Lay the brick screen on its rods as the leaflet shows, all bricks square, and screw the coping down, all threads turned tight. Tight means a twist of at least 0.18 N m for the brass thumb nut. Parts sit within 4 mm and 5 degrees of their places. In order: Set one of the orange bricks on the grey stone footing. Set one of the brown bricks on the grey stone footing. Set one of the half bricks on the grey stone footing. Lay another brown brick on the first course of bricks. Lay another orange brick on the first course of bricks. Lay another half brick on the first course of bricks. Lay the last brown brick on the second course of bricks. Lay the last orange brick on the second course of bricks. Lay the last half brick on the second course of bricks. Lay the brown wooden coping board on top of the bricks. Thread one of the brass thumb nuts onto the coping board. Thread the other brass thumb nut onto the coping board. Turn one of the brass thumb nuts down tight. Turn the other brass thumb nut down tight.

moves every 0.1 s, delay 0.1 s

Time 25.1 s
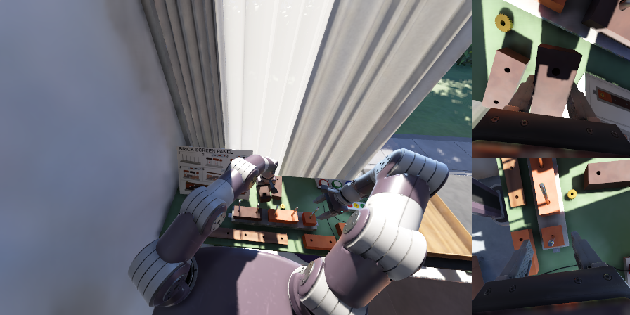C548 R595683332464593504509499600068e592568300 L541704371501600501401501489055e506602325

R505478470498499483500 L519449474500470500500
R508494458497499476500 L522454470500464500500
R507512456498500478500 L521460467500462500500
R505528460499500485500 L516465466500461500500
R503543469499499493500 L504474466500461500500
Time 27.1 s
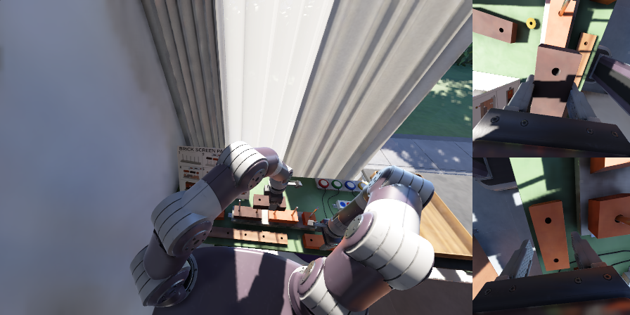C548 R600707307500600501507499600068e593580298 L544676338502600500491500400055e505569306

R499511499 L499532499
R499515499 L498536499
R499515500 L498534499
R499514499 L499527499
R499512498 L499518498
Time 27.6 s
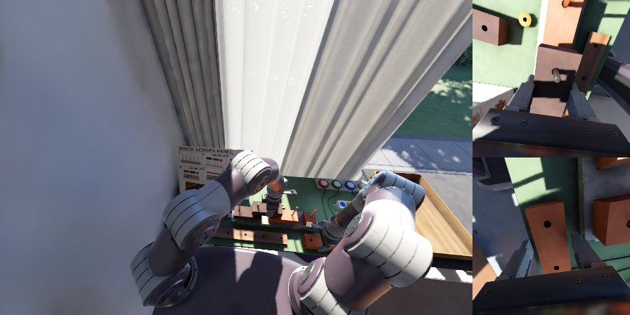C548 R600713307500600501507499600068e593587298 L543694338502600500491500400055e510581310

R499507499500500499500 L499508499
hold
L498499499
hold
R499499499500500500460 L499500499500500500513
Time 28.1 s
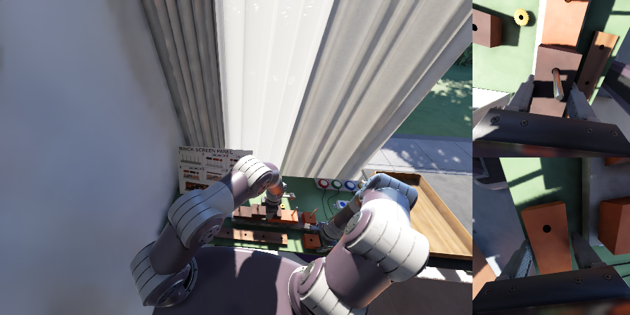C547 R600717307501600501507499600068e594590300 L543700338502600500491500400055e511586311

R499499499500500500460
R499499499500500500460
R499499499500500500490
R499496499500500500490 L498497499
R498484500500500500490 L498484499
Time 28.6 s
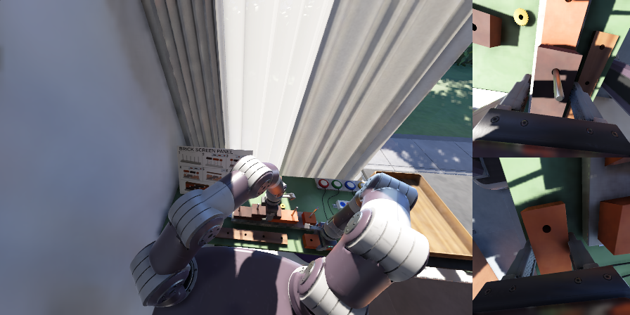C548 R600717307501600500507500600055e594590300 L544700338501600500491500400068e511586311

R497469502 L497469499
R495454505 L493455498500503499500
R493444508 L487447498500506498500
R489443513 L478449497499510496500
R487447516 L470456496499514495500
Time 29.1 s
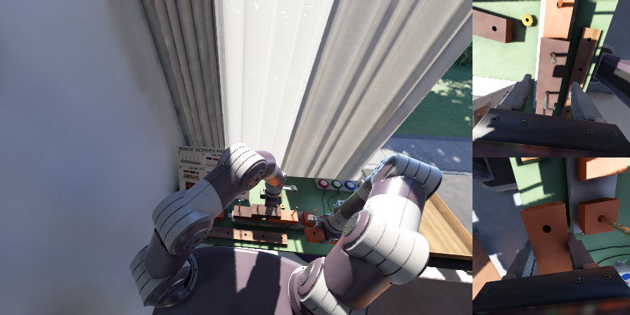C548 R598699310501600501507499600055e592573301 L541682338503600501486501401068e505572307

R485447519 L460464496498519494500
R484443522500501500500 L449472494496524493500
R483443524 L441481492495528491500
R482448525 L437491491494530491500
R481461527 L435499491494531492500
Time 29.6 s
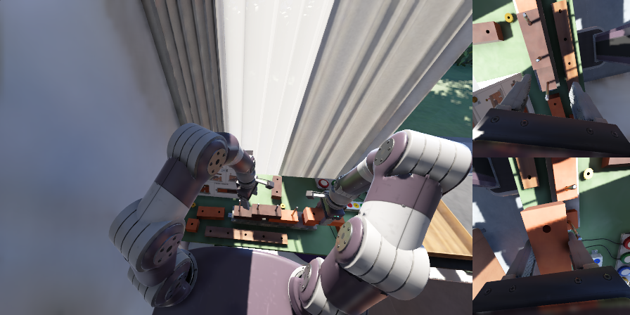C547 R590668322500600500508500600055e576551294 L515664335516598491446501416068e484554303

R479479530501501500500 L435504491493531493500
R481497528 L435510491492531495500
R487512519 L436518492493530497500
R494515509 L438525492495528498500
R498507502 L441532491496526499500
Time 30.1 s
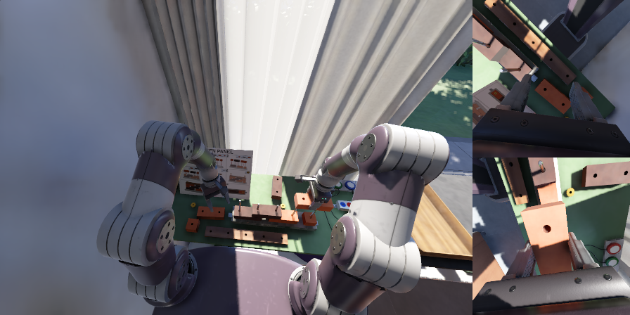C548 R581665334500600501509499600055e569549296 L481670331516594470410502457068e467557310

L445539492498525501500
R499497498 L448544494500523501500
R499498499500500499500 L451547495500522501500
L455548495500521502500
L464544496501517502500
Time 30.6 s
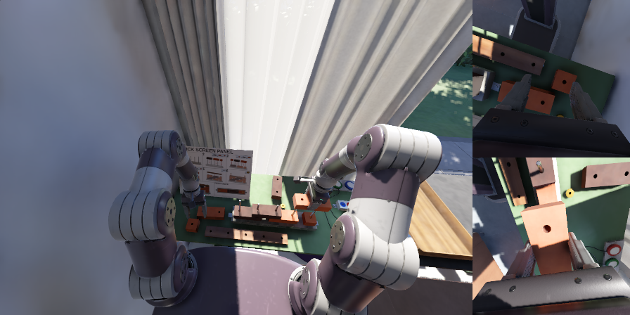C548 R581666334500600501509499600055e569550298 L454692329502593463400502498068e455572323

L479537498501510501500
L491526498
L496512499
L499503499
hold
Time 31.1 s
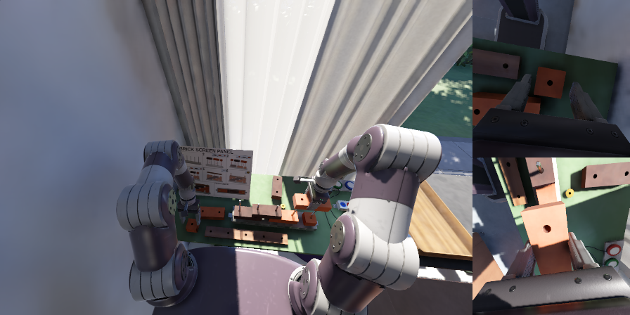C548 R581666334500600501509499600055e569550297 L446706328497593463401501511068e450586329

L500499499501501500500
hold
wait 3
R501498499 L500500499
hold
hold
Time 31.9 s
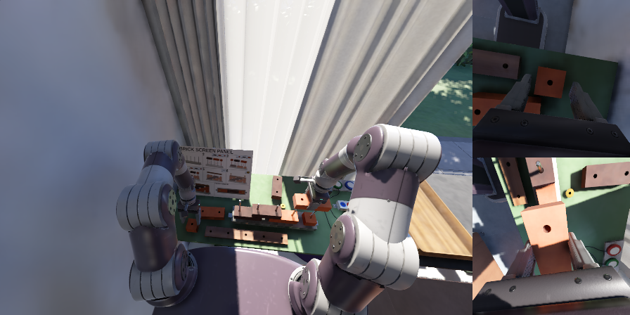C548 R581666334500600501509499600055e569551298 L446706328496593464401500511068e450586329

hold
R500504499
R500511499
R500514499500500501500
R500514499
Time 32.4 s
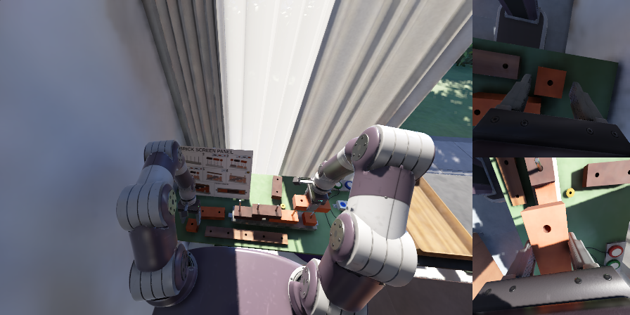C548 R581670334500600501509499600055e570552300 L446707328496593464401500511068e450586329

R500515498
R499517498
R499524499
R500533499 L500501499
R500538499 L500510499
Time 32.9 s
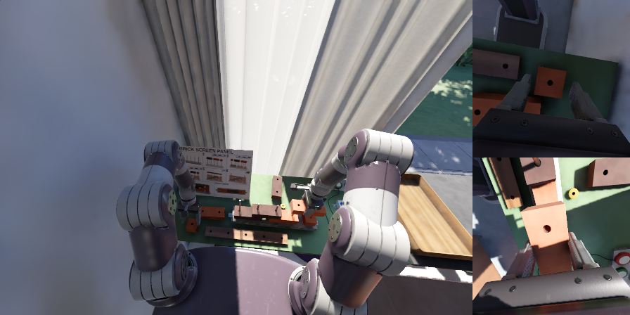C548 R581682334499600501509499600055e572560306 L446707328496593464401500511068e450586329

R500537499 L500518499
R499530498 L500522499
R499521498 L500521499
R499509498 L500512499
hold
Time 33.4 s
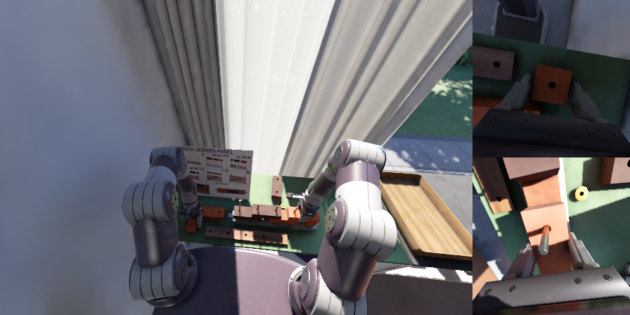C548 R581699334500600501509499600055e576575315 L446716328496593463401500511068e450595332

R500499499 L500499499
hold
R500501499500500500513 L500500499500500501460
L500499500500500500460
R500500499 L500499499500500500460
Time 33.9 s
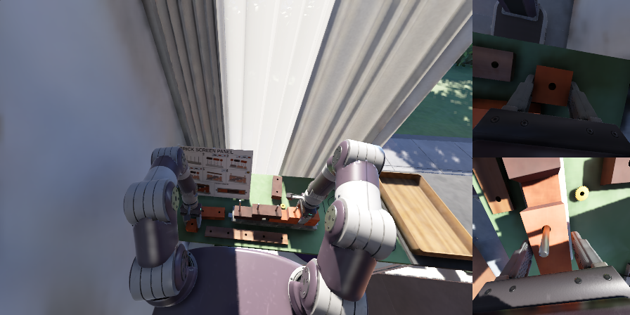C548 R581700334500600501509499600068e576575316 L446716328496593464401500511054e450596332

L499500499500500500490
R500496499 L499498499500500500490
R499484498 L499487499500500500490
R499470498 L500471499
R499456499 L502454499500499500500
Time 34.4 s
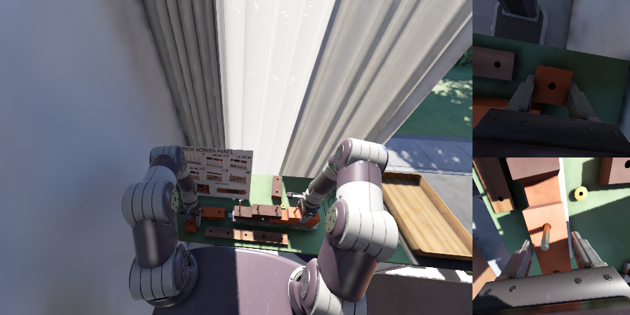C548 R581695334500600501509499600068e576573314 L446713328496593464401500511055e450593331

R499449502500497500500 L504443499500497500500
R496456511500489500500 L511439501500491500500
R491469524500479500500 L521441503499485500500
R485488540500466500500 L533447506499476499500
R481505550500457500500 L542454509499469499500
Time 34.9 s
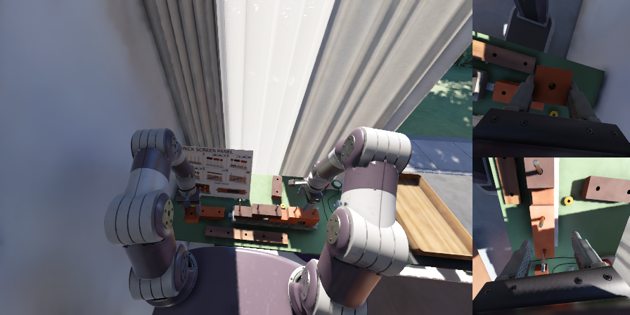C547 R578675342500600502486498599068e570558306 L453684330501594465400499495055e454569322

R480520551500455500500 L550463511499464499500
R481531549500456500500 L554469511499461499500
R482536546501458500500 L555474511500459499500
R482538544502459500500 L554477511500459499500
R483539542502462500500 L554483512500459498500
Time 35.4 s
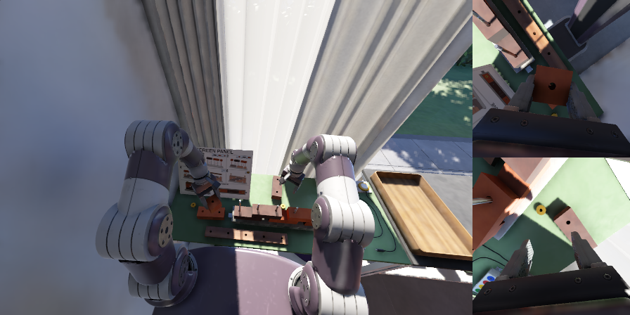C548 R568689368500600500419500559068e563575321 L480667335524594474427500432055e461556311

R485538537501467500500 L553489513500459498500
R490534524501478500500 L548494512500463499500
R496529511502489501500 L541497510500469499500
R499517503 L528503506501478499500
L515508503501487499500
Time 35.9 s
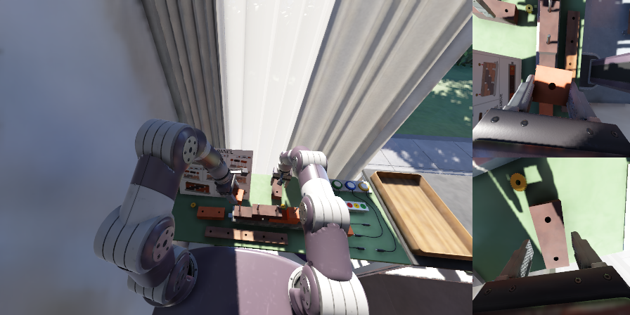C548 R562706381499600501402499520068e560599331 L504663341536593494483500402055e470553305

L506506501
R499499499 L501502500
hold
hold
L500505499500499500500
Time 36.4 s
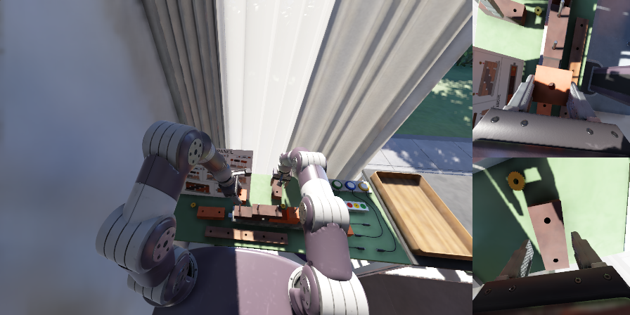C548 R562707382499600502402499520068e560601331 L507666342537593497490501401055e473555306

L500514499
L500521499
L500527499
L499533499
R500500499 L499539498
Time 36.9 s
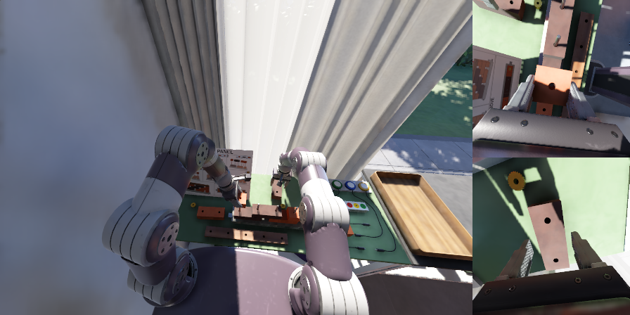C548 R562707382499600502402499520068e560601331 L507677342537593497491500400055e474561311

R500509499500500499500 L499541498
R500518499 L499540499
R499522499 L499533499
R499520499 L500523499
R499512498 L500511498
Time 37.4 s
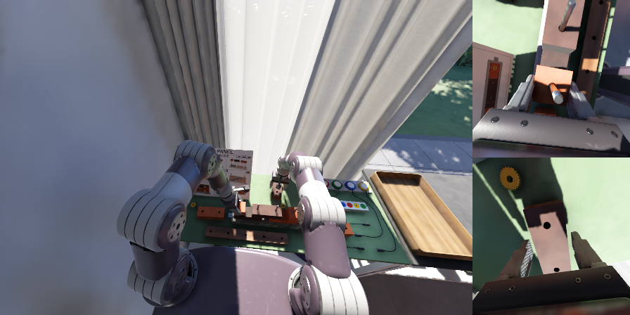C548 R562715382500600501402500520068e560607332 L507697341537593497491500400055e477578318

L499502498
R500499499
hold
R500499499500500500460 L500501499500500500513
R500499499500500500460
